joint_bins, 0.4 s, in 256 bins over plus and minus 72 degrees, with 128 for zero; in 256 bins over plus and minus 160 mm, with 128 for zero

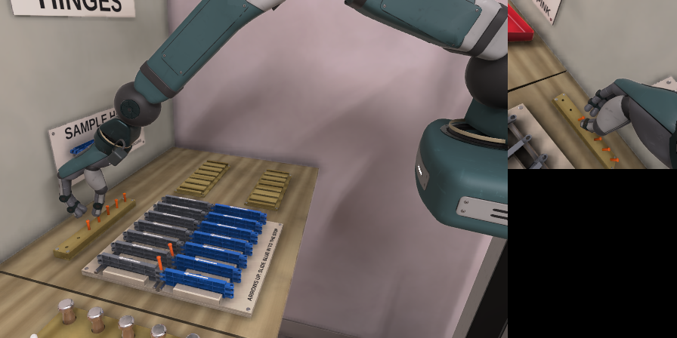R joints -20 59 76 8 0, 713 250 63, 0 0 -100, 94 34 0, 15, tips 15 32 125, 24 62 125, 7 62 125. Torso joints 635. Base. Camera 215 647 414, 34 -85 -41, -92 -39 4

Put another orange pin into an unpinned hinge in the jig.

128 129 126 129 128 40 128 128 128 128 128 128 128 128 128 128 128 128 128
